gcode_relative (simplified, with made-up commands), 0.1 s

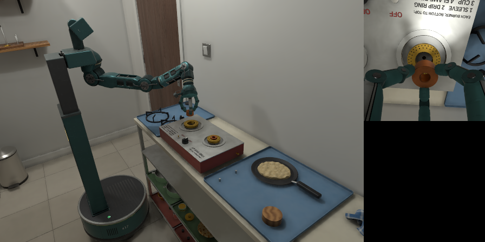R 487 -458 187, -1 0 -100, 41 91 0, 38, tips 0 -26 152, 24 14 152, -24 14 152. Base. Camera -173 -1580 789, 42 78 -46, 86 -50 -7

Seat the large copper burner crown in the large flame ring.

G91 G1 X0.1 Y-0.2 Z-7.8 A0.0 B0.0 C0.0 S23.6
